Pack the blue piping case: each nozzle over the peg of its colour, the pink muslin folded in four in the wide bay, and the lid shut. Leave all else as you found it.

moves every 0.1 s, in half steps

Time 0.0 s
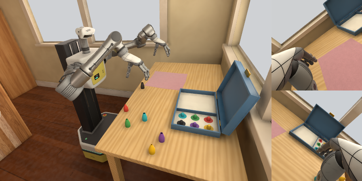C530 R493593456500600500594500466104t509490633i525612635m507613635r489613631e409582415 L545603573500600500406500534104t509510633i525388635m506387635r489387631e503592660

R498498501 L498498501
R498492501 L498492501
R498480501e503484501 L498478501e503484496
R498462501e503468501 L498462501e503468496
R496450502e505458502 L496450502e503458496
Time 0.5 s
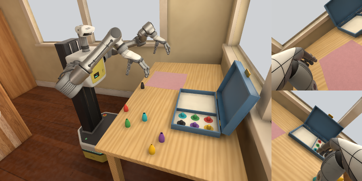C530 R493588456500600500594500466104t509490633i525612635m507613635r489613631e409578415 L545597573500600500406500534104t509510633i525388635m506387635r489387631e503588660

R496450502e505458502 L496450502e503456496
R498454501e503458501 L498454501e503458496
R498462501e503462501 L498462501e501464497
R498474501e502470499 L498474501e500472500
hold
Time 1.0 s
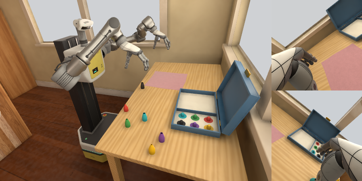C530 R493578456500600500594500466104t509490633i525612635m507613635r489613631e409567415 L545587573500600500406500534104t509510633i525388635m506387635r489387631e503577660

hold
hold
hold
hold
hold
Rr500493501
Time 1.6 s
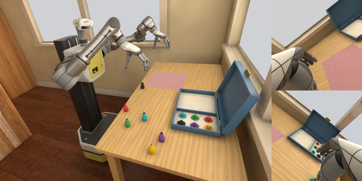C530 R493578456500600500594500466104t509490633i525612635m507613635r489613631e409567415 L545588573500600500406500534104t509510633i525388635m506387635r489387631e503577660

Rr499465497
Ri501500500r500435470
Rr501444448
Rr502472447
Rr501495470
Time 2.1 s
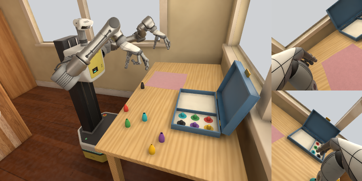C530 R493578456500600500594500466104t509490633i526612635m507613635r489544577e409567415 L545588573500600500406500534104t509510633i525388635m506387635r489387631e503577660

hold
hold
R500512521500494500500t501505501i500496501m500497500r500500499
R502528542500486500500t501508501i500493501m500493500
R506544562500478500500t502510500i500491500m500491500
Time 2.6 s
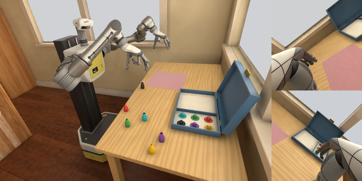C530 R494583461500600500596500472094t510496634i526606636m506608635r489544572e411568415 L545588573500600500406500534104t509510633i525388635m506387635r489387631e503577660

R508554575500472500500t502510500i500490499m500490500
R510562583500468500500t502510500i500490499m500490500
R509564586502468499500t502510500i500490500m500489500
R509562586502468499500t502510500i500490500m500489500
R509564586502468499500t502510500i500490500m500489500
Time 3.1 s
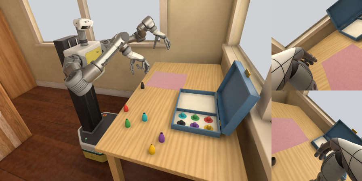C530 R497600483499600500600501501061t512512634i526589635m506591635r489544572e420578419 L545588573500600500406500534104t509510633i525388635m506387635r489387631e503577660

R509562586502470499500t501504500i500495500m500494500
R508564587500470500500t500503500i500495500m500495500
R508562584502468499500t500503500m500496500
R507562582502468499500t499500500i500499500m500499500
R508564575501470497500t501511499i499495500m500495499r500500498e540558533 L497498499
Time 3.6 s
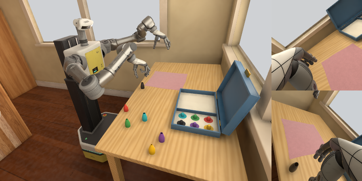C530 R499617506499600500596501529050t513517634i526583635m506584635r489544571e432589426 L545588573500600500406500534104t509510633i525388635m506387635r489387631e503577660

R506564567501476497500t500501500i500499500m500499500r500499500
R504552550502482499500t500506500i500497500m500496500r500499500
R501536531502488499500t499496500i500502500m500501500r500500501
R499518514
Ri500502500
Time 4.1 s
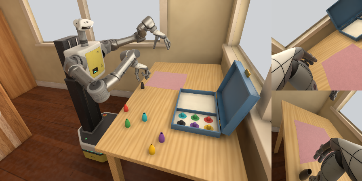C530 R501627515500600500591500541047t513519634i525582635m506582635r489543571e438599431 L545588573500600500406500534104t509510633i525388635m506387635r489387631e503577660

Rt500499500
R497498499500500500500
R498502501
R497516499
R497532499
R495548498
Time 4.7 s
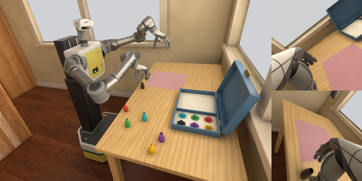C530 R500630515500600500591500541047t513519634i525583635m506582635r489543571e437601431 L545588573500600500406500534104t509510633i525388635m506387635r489387631e503577660

R493556499
R493548499
R495532498
R497516499
hold
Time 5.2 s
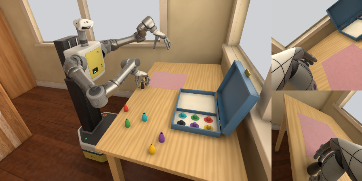C530 R500642515500600500591500541047t513519634i525583635m506582635r489543571e435607430 L545588573500600500406500534104t509510633i525388635m506387635r489387631e503577660

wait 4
R496496500
hold
hold
hold
R497504499t501503500i500497500m500497500
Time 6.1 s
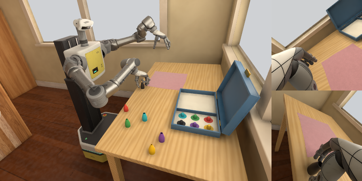C530 R499641515500600500591500541047t513519634i525583635m506582635r489543571e435607430 L545588573500600500406500534104t509510633i525388635m506387635r489387631e503577660

R499510498498502501500t501507500i500493500m500494500
Rt502510500i500490500m500491500
R498502501500500500500t502510500i500489500m500490500
Rt501509500i500490500m500489500
R497498499t501507500i500495500m500496500
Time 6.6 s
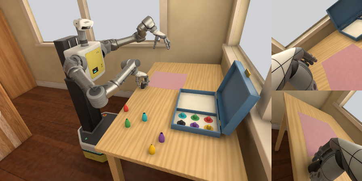C530 R499643515500600500592500540024t515529634i526570636m506570636r489543571e435607431 L545588573500600500406500534104t509510633i525388635m506387635r489387631e503577660

Rt500503499i500498499m500499499
R497494499t501514496i499494498m500495497r500500497
R498474501t502524491i498488496m500489495
R499448498t502526491i498487496m500488495r500500497e508480502
R500422496t502526491i498485495m500486495r500500497
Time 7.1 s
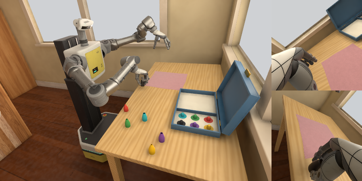C530 R500636515500600500592500540022t516532633i526570635m507570635r489543568e435605431 L546588573500600500406500534104t509510633i525388635m506387635r489387631e503577660

R504410486500502500500t502525491r500500497
R515426460500514500500t502525491r500500497
R528456433501526502500t502526491m499487495r500501497 L497498499
R536482411501532502500t502526491r500501497
R540494401500534500500t502526491r500501497
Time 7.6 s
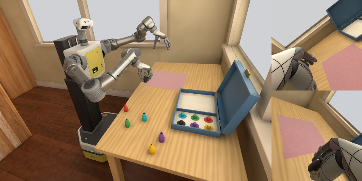C530 R507623499499600501598501522021t515532634i526569635m507569635r489544563e433595427 L545588573500600500406500534104t509510633i525388635m506387635r489387631e503577660

R542498401499534498500t503526491r500501497
R542500401499534498500t503526491
R542500401497536499500t503526491r500501499
R542500401497536499500t503526491r500501499e489498492
R542500401499536498500t503526491e493498495
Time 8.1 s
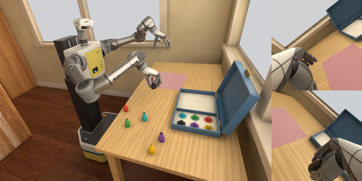C530 R519623473499600501599501490021t515532634i526569635m507569635r489546560e427592423 L545588573500600500406500534104t509510633i525388635m506387635r489387631e503577660

R542500401499534498500t503526491e500498500
R542498401497534499500t503526491
R542500401497534499500t503526491
R542500401499536498500t503526491
R543500402499536498500t503526491
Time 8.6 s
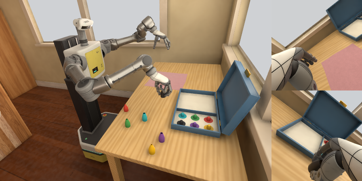C530 R531623446499600501591502459021t515532634i526569635m507569635r489546560e428590423 L545588573500600500406500534104t509510633i525388635m506387635r489387631e503577660

R543500402497534499500t503526491
R543500402497534499500t503526491
R543498402496536497500t503526491
R541498403496536497500t503526491
R541498406496534497500t503526491
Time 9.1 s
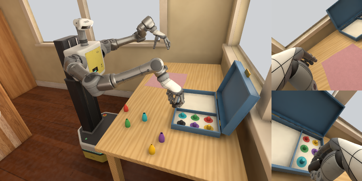C530 R542623419499600502573502432021t515532634i526569635m507569635r489546560e436586428 L545588573500600500406500534104t509510633i525388635m506387635r489387631e503577660

R540500413496530497500t503526491
R531500431497524499500t503526491
R519498456497516499500t503526491
R509498479496508497500t503526491
R502496495t503526491
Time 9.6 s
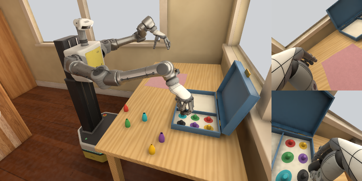C530 R549623406499600502562502421021t515532634i526569635m507569635r489546560e446581437 L545588573500600500406500534104t509510633i525388635m506387635r489387631e503577660

Rt503526491
R496498502497500499500t503526491
Rt503526491
Rt503526491
Rt503526491
Rt503526491
R496498502t503526491
R497498504t503526491
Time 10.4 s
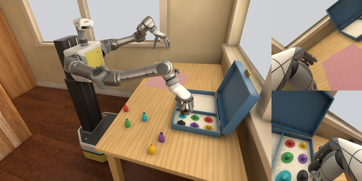C530 R549623406500600500562500421021t515532634i526569635m507569635r489546560e446581437 L545588573500600500406500534104t509510633i525388635m506387635r489387631e503577660

Rt503526491
Rt503526491
R496498502t503526491
Rt503526491
R494512501t503526491
R488538502t504526491
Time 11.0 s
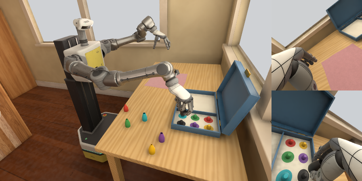C530 R548625406500600500562500421021t515532634i526569635m507569635r489546560e446582436 L545588573500600500406500534104t509510633i525388635m506387635r489387631e503577660

R488554502t504526491e496542497
R492552502t504526491e501534502
R496540505t504526491e506526506
R496530502t504526491
R496524502t504526491
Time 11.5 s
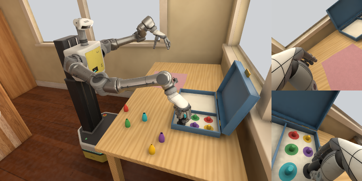C530 R547638406500600500562500421021t515532634i526569635m507569635r489546560e444590435 L545588573500600500406500534104t509510633i525388635m506387635r489387631e503576660

R496520502t504526490i497485495
R498510501t504526490
Rt504526491
Rt504526491
Rt504526491
Rt504526491
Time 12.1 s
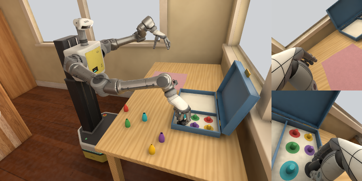C530 R547640406500600500562500421021t515532634i526569635m507569635r489546560e444592435 L545588573500600500406500534104t509510633i525388635m506387635r489387631e503576660

R497500499t502514496i498492498m500493497
R497504499t500500499i500499500m500499500
R496506502t500499500i500501500m500501500
R496500502
R498482501t500501500i500501500m500501500
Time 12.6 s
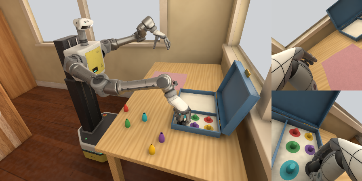C530 R547641406500600500562500421026t515529634i526571635m507571635r489546560e444592435 L545588573500600500406500534104t509510633i525388635m506387635r489387631e503576660

R498458501t500500499i500501500m500501500
R492432506t499496500i500505500m500505500r500500501
R485408515t499495500i500507499m500506499r500498505
R469412532500494500500i499505500m500504500r500497507
R448434555500484500500t500499500i499502500r500497507
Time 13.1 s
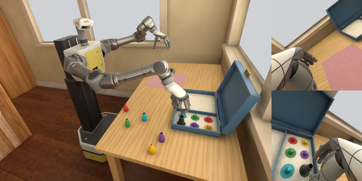C530 R543622411501600500564499423036t514524634i526577635m507577635r489544566e441584432 L545588573500600500406500534104t509510633i525388635m506387635r489387631e503576660

R429460572500476500500r500499506
R422472580501474502500i500499500
R422476580502476504500t500500501e445510466
R423474582504476503500r500500501
R424474583504476503500
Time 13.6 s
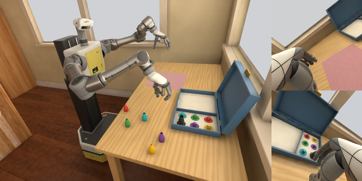C530 R523614432501600499580498439036t514525634i526576635m507577635r489543571e423585420 L545588573500600500406500534104t509510633i525388635m506387635r489387631e503577660

R424474583504476503500
R424474583502476504500
R423474582502476504500
R423474582504476503500
R427476580504478503500
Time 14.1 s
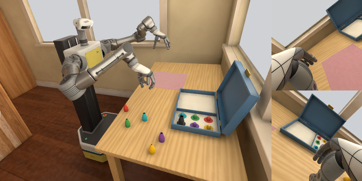C530 R505609451501600499590499456036t514525634i526576635m507577635r489543571e412581415 L545588573500600500406500534104t509510633i525388635m506387635r489387631e503577660

R438480567501480502500
R454484549501486502500
R471490531502492504500
R487494514
R496498505503498501500
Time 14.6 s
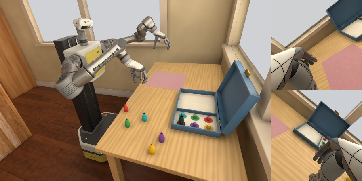C530 R495605462500600499594500466036t514525634i526576635m507577635r489543571e410579414 L545588573500600500406500534104t509510633i525388635m506387635r489387631e503577660

hold
R498498501500500500500
B502502502
B509509506
B519519513
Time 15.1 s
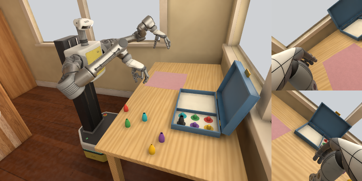C530 R498605464501600500594500467036t514525634i526576635m507577635r489543571e413579415 L547587576500600501406500533104t509510633i525388635m507387635r489387631e504577662

B528529520
B535537525
B540542529
B543544531
B543544531
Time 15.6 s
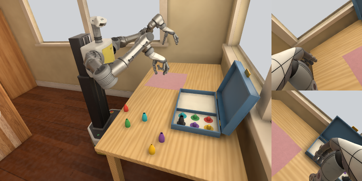C530 R531605488500600500597500476036t514525634i526576635m507577635r489543571e451579432 L570588604500600500403500524104t509510633i525388635m506387635r489387631e518577686

B540542529
B535537526
B529530521
B521521514
B510511507
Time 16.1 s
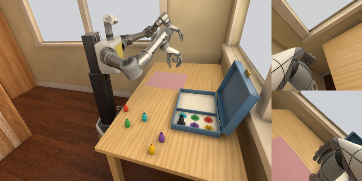C530 R560605515500600499599500484036t514525634i526576635m507577635r489543571e484579450 L589588633499600500401499516104t509510633i525388635m506387635r489387631e530576709

hold
hold
hold
hold
hold
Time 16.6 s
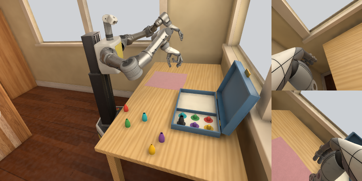C530 R560605514500600500599500484036t514525634i526576635m507577635r489543571e485579451 L589588633500600500401500516104t509510633i525388635m506387635r489387631e530577710

hold
hold
hold
hold
R485502481500508500500
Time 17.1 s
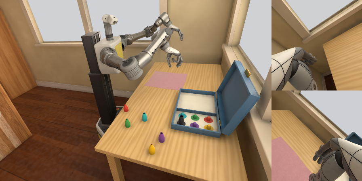C530 R560605514500600500599500484036t514525634i526576635m507577635r489543571e485579451 L588588633500600500401500516104t509510633i525388635m506387635r489387631e530577710

R469508460500516500500t499496500i500504500m500504500
R453510437500524500500t499494499i500506500m500506500
R444514421500530500500
R441516414500534500500
R441516414500534500500t500499500
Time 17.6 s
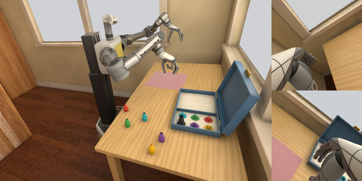C530 R547609495501600500591500459047t513519634i526582635m507583635r489543571e467576443 L588588632500600500401500516104t509510633i525388635m506387635r489387631e530577710

R439514415500534500500
R438516413499536503500
R438516413499536503500
R440516412498536501500
R438516413498534501500
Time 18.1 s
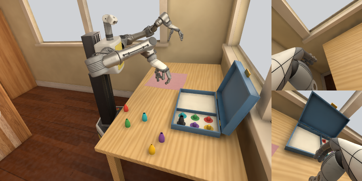C530 R533614473500600500575500434048t513519634i526582635m507583635r489543571e442565440 L588588632500600500401500516104t509510633i525388635m506387635r489387631e530577710

R438516413500534500500
R438514413500536500500
R438514413498536501500
R438516413498534501500
R438516413500534500500
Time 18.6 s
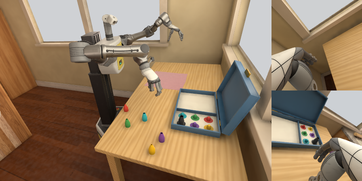C530 R517619450500600500551500414048t513519634i526582635m507583635r489543571e422548446 L588588632500600500401500516104t509510633i525388635m506387635r489387631e530577710

R439516415500536500500
R442518416498536501500
R443524419498532501500
R447528426498528501500
R457524444498522501500
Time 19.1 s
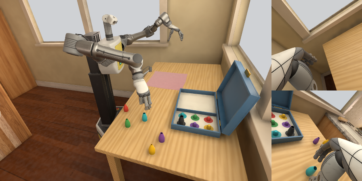C530 R501626426500600500520500402048t513519634i526582635m507583635r489543571e415539452 L588588632500600500401500516104t509510633i525388635m506387635r489387631e530577710

R471516463498516501500
R484506483
hold
R499498503499500498500
hold
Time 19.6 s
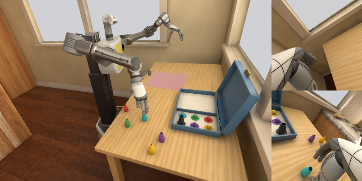C530 R498628422500600500515500401048t513519634i526582635m507583635r489543571e415539452 L588588632500600500401500516104t509510633i525388635m506387635r489387631e530577710

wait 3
R499496503
hold
hold
R499498503
hold
hold
R500514500
R500532500
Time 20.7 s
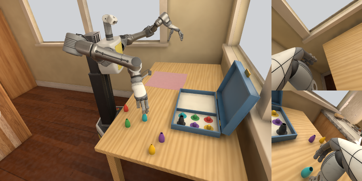C530 R499629422500600500515500401048t513519634i526582635m507583635r489543571e416540451 L588588632500600500401500516104t509510633i525388635m506387635r489387631e530577710

R502548499
R503554501
R501546502
R498532501
R498516501498502501500
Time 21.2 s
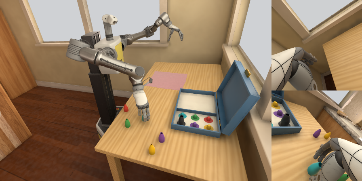C530 R499641422500600500515500401048t513519634i526582635m507583635r489543571e420546447 L588588632500600500401500516104t509510633i525388635m506387635r489387631e530577710

hold
R499496503500500500500
hold
hold
R496502502t500502500i500499500m500498500
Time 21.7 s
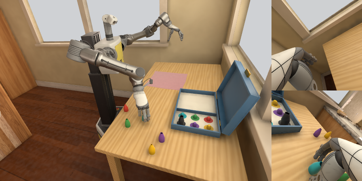C530 R499642422500600500515500401048t513519634i526582635m507583635r489543571e420547447 L588588632500600500401500516104t509510633i525388635m506387635r489387631e530577710

R496508502t501505500i500495500m500495500
Rt501508500i500492500m500492500
R498500501t502510500i500490500m500490500
Rt502510500i500489500m500489500
Rt501509500i500495500m500495500
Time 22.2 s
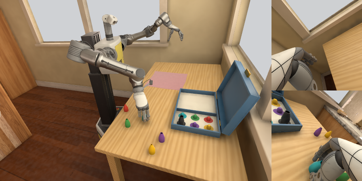C530 R499643422500600500515500401028t515528634i526573635m507573635r489543571e420547447 L588588632500600500401500516104t509510633i525388635m506387635r489387631e530577710

Rt500497500i500495500m500500499
R498494501t500504499i499498499m500496498
R498478501t501515496i499493498m499490497r500501498
R499454503t502521494i499493498m499489497r500500497
R499428503t502520494i499493498r500500497
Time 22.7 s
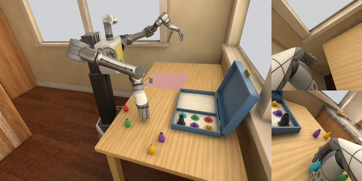C530 R499639422500600500515500401022t515531634i526567635m506570636r489544569e419545448 L588588632500600500401500516104t509510633i525388635m506387635r489387631e530577710

R505412502t502520494i499492498m500488496r500500497e479476516
R530422502500494500500t501519494r500500497
R557448501500490500500t502521494i498490497m500486495r500500497
R581476500500488500500t502524492i498489496m500485494r500501497
R595494499500486500500t502522493i498491497m500487494r500501497
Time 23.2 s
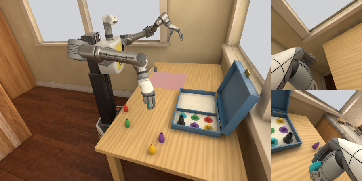C530 R510622422500600500521500402021t515531634i525566635m507570636r489544564e421548446 L588588632500600500401500516104t509510633i525388635m506387635r489387631e530577710

R600500501500486500500t501520494m499488495r500501497
R598500502499486498500t502523492m499486494
R598500502499484498500t502526491i498490497m499485494r500501498
R597500503497484499500t502528490i498489496r500502499
R595500504497486499500t502527490m499484493
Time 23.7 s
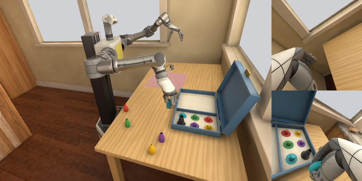C530 R537623421499600501534501406021t515531634i525567635m507570636r489546561e441569439 L588588632500600500401500516104t509510633i525388635m506387635r489387631e530577710

R588500503497486499500t502527490
R567500503498490496500t502527490
R542498503498494496500t502526490
R519496501t502526490
Rt501523492i499490497m500486494r500500499
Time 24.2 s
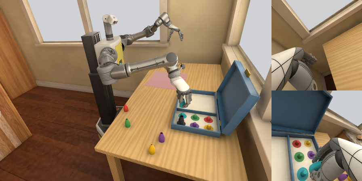C530 R553623422500600500541501409020t515532633i525566635m506570636r489547561e455577439 L588588632500600500401500516104t509510633i525388635m506387635r489387631e530577710

R499498503t500518495i499493498m501488495
Rt500518495
R499502503t500518495
R503526501t500519494
R507550501t500520494
